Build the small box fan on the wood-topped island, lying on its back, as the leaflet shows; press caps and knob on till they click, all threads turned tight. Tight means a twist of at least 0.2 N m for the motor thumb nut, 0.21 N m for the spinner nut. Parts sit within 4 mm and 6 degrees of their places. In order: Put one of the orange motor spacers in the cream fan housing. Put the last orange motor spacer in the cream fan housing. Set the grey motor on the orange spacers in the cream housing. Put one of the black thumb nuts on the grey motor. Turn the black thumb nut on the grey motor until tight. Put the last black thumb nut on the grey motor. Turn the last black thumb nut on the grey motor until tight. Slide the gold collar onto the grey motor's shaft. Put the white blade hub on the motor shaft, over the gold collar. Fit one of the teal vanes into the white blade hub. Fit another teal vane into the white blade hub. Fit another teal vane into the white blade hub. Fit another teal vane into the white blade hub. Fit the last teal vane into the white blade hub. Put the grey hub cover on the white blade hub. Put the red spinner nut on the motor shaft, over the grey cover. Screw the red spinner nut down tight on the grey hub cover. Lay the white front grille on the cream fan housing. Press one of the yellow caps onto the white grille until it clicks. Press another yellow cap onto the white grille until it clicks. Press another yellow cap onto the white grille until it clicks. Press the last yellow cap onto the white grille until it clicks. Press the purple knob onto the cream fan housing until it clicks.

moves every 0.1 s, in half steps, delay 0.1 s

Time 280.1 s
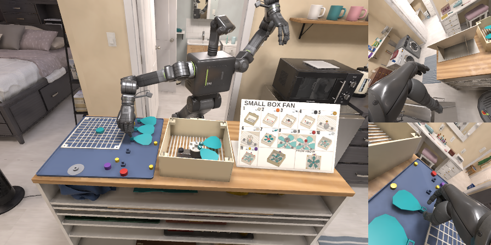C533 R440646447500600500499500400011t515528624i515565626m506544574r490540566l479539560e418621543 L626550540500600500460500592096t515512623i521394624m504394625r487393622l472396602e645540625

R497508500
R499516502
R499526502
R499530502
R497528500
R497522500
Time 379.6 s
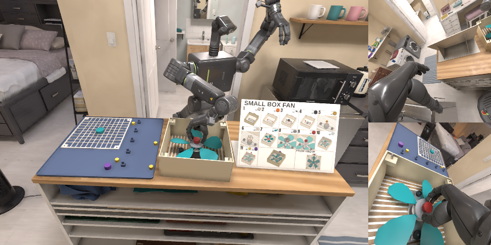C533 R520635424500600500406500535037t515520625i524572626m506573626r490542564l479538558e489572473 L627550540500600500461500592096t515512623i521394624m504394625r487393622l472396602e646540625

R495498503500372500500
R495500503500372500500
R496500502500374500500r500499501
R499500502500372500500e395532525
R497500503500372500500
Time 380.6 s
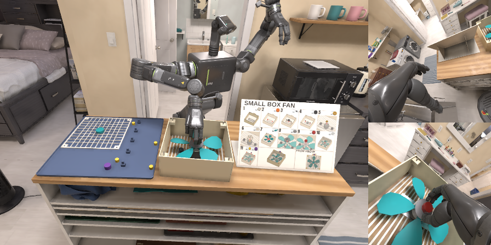C533 R519635424499600500507500400037t515520625i524572626m506573626r490540566l478539559e447580488 L627550541500600500461500592096t515512623i521394624m504394625r487393622l472396602e646540625

R496500499501406498500
R496500499500412497500
R496502499500412497500e506528487
R496500499501408498500
R496500499501404498500
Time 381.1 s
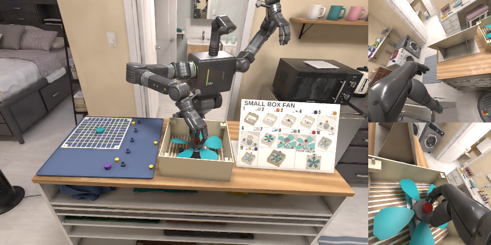C533 R519635424499600500576500435037t515520625i524572626m506573626r490540566l478539559e441586492 L627550541500600500461500592096t515512623i521394624m504394625r487393622l472396602e646540625

R497498500501396498500
R497500500500388500500
R499500502498380499500
R499502502500376497500
R499502502501372498500e637500432
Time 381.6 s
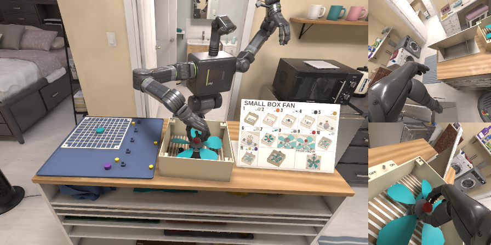C533 R519635424499600500599501517037t515520625i524572626m506573626r490540566l478539559e453590481 L627550541500600500461500592096t515512623i521394624m504394625r487393622l472396602e646540625

R499502502500374500500
R499498502499396502500
R497500503500424503500
R496502505500446503500e578478486
R496504505500452503500e576460492
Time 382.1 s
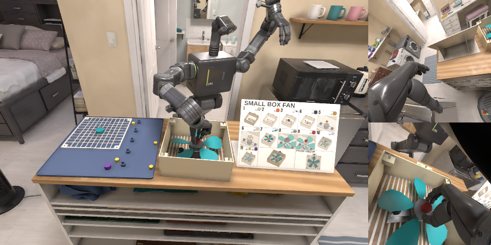C533 R520635424501600500548499588037t515520625i524572626m506573626r490540566l478539559e479591470 L628550540500600500461500592096t515512623i521394624m504394625r487393622l472396602e646540625

R496502502499454502500e579448498 Le508504497
R496502502499460502500e578458499 Le507506495
R497498500499476502500
hold
R495502503500498500500
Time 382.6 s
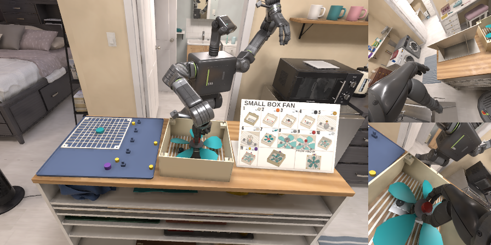C533 R520635424500600500516500599037t515520625i524572626m506573626r490540566l478539559e492581469 L628550541500600500461500592096t515512623i521394624m504394625r487393622l472396602e646540625

hold
Rt500502500i500497500m500498500
R496500505t500506500i500493500m500494500
R495498503t500506500i500493500
Rt500506500i499493500m500494500
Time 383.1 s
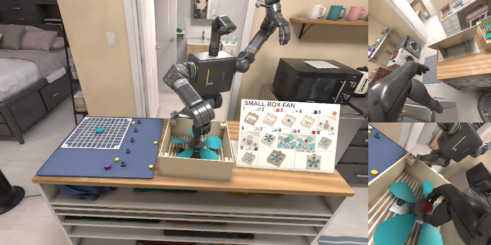C533 R519636424500600500515500599032t515523625i524569626m506570626r490540566l478539559e492581469 L627550541500600500461500592096t515512623i521394624m504394625r487393622l472396602e646540625

Rt500506500i499498500m500494500
Rt500503499i499496499m500498499
Rt500507498i499494498m500497498r500500498l501500499
Rt501508498i499493498m500496498r500500497l501500497
hold
R497500503r500500497l501500497
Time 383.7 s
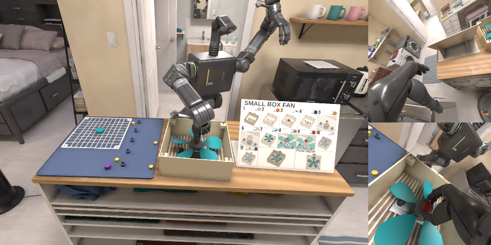C533 R519635424500600500515500599024t515527625i524566626m506567626r490540564l479539557e492581469 L627550541500600500461500592096t515512623i521394624m504394625r487393622l472396602e646540625

R497500503500502500500r500500497
R497502503500534500500l500500498
R497502503500580500500r500501497l500500498e427518505
R496502502500616500500e376530517
R494500500498626499500
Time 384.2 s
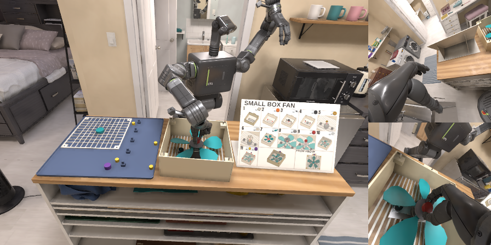C533 R519636424499600500545500589024t515526625i524565626m506566625r490540560l479539554e486582470 L627550541500600500461500592096t515512623i521394624m504394625r487393622l472396602e646540625

R494500500498630499500i499495499r500501498l500501499
R496500502498630499500
R496500502498624499500
R496500502498618499500e417486558
R496500502500608497500
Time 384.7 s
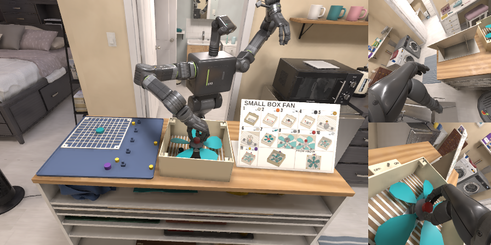C533 R519636424499600500600501496024t515527625i524566626m507567626r490542558l478540553e450584485 L627550541500600500461500592096t515512623i521394624m504394625r487393622l472396602e646540625

R496500502500600497500
R496502502498590499500e478472528
R496502502499586502500
R495502503500584500500e499482507
R495502503500582500500e505504494
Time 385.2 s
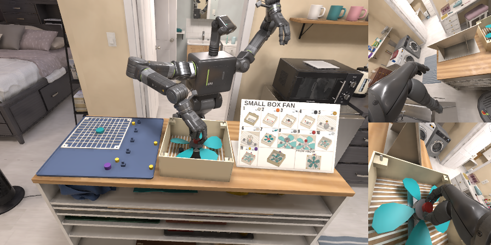C533 R519636424500600500569500428024t515527625i524566626m507567626r490542558l478540553e442579493 L627550541500600500461500592096t515512623i521394624m504394625r487393622l472396602e646540625

R495502503500584500500e514518481
R496502502500592500500e528518468
R496502502500602500500e547510456
R497502503500614500500
R497502503502624501500
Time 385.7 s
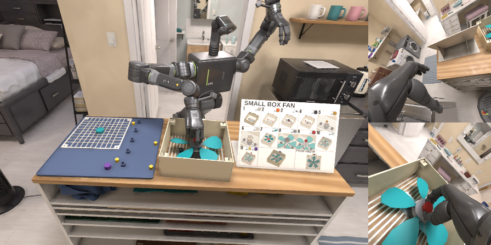C533 R519636424501600500508500400024t515527625i524566626m507567626r490542558l478540553e444583489 L627550541500600500461500592096t515512623i521394624m504394625r487393622l472396602e646540625

R497502503502628501500
R497502503502630501500e624460444
R497502503500628503500
R497500503500630503500e625482458
R497502503502628501500e620490467
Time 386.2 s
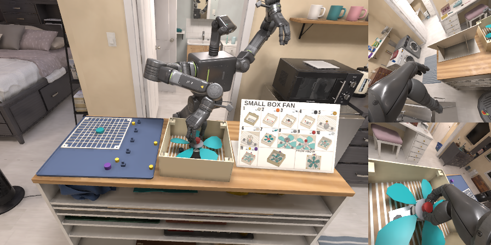C533 R519636424500600500417500444024t515527625i524566626m507567626r490542558l478540553e467576477 L627550541500600500461500592096t515512623i521394624m504394625r487393622l472396602e646540625

R497502503500630500500e612494476
R497500503500628500500e606502479
R497500503500626500500e595508485
R497500503500590500500
hold
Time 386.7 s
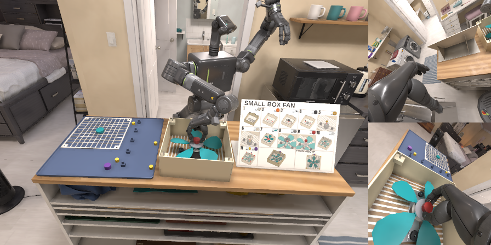C533 R519636424500600500411500545024t516527625i524566626m507566626r490542558l478540553e490575471 L627550540500600500461500592096t515512623i521394624m504394625r487393622l472396602e646540625

R497500503
hold
Rt499508498i500495499r500501500l500501499
Rt499505499i500497499m500498499l500501500
Rt500501500i500499500m500499500r500499500l500500501
Rt500499500i499501500m500501500r500499500l500499501
Rt500498500i499502500m500502500l500499500
Rt500498500i499502500m500502500
Rt500497500i500502500m500503500
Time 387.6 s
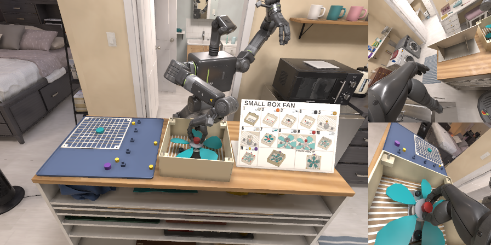C533 R520636424500600500415500553028t516524625i524568626m507568626r490541558l478540553e493576471 L627550541500600500461500592096t515512623i521394624m504394625r487393622l472396602e646540625

Rt500495500i500507500m500505500r500500502l501500502
Rt499497500i500507499
R496500502500502500500i500503499r500499505l501498503
Rl501498503
R496500502r500500504
